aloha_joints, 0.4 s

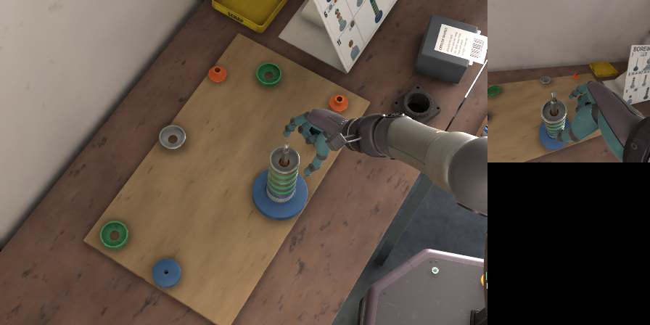R joints -22 42 -46 127 -32 -32 97, 520 -119 202, 40 29 -87, 59 -81 0, 51, tips 15 1 124, 15 92 126, 7 43 71, -10 41 60, -22 40 54. Torso joints 785. Camera 515 514 1500, 7 -41 -91, -98 -20 1
[-0.392, 0.738, -0.810, 2.212, -0.564, -0.555, 1.690, 0.53, 0.015, 0.001, 0.124, 0.015, 0.092, 0.126, 0.007, 0.043, 0.071, -0.010, 0.041, 0.060, -0.022, 0.040, 0.054, 0.785]

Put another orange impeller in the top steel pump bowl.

[-0.372, 0.717, -0.824, 2.237, -0.598, -0.577, 1.684, 0.53, 0.015, 0.002, 0.124, 0.015, 0.091, 0.126, 0.007, 0.044, 0.074, -0.010, 0.041, 0.065, -0.021, 0.039, 0.059, 0.786]
